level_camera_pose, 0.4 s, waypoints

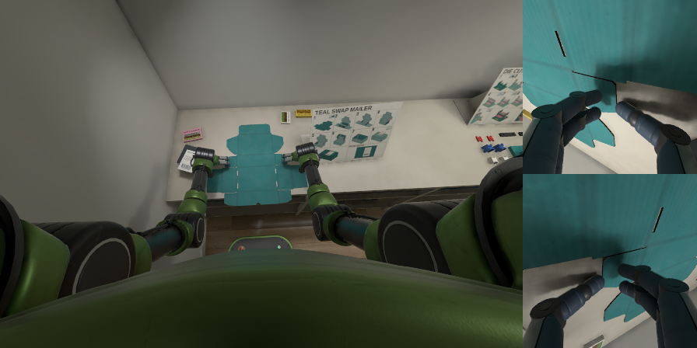R 141 957 490, -48 83 28, -87 -44 -22, 16, tips 0 -15 144, 12 18 147, -12 18 147. L -200 957 473, 45 83 34, -89 44 11, 16, tips 0 15 144, 12 -17 147, -12 -17 147. Base. Camera 979, 0 92 39, 100 0 0
R535739372452583528413456478016t500500500i500500500m500500500 L450739368545583534411544511016t500500500i500500500m500500500 B500500500

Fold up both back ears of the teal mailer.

R534740372448581527415453478025t500492503i500499500m500499500 L452740368548581533413547512024t500508503
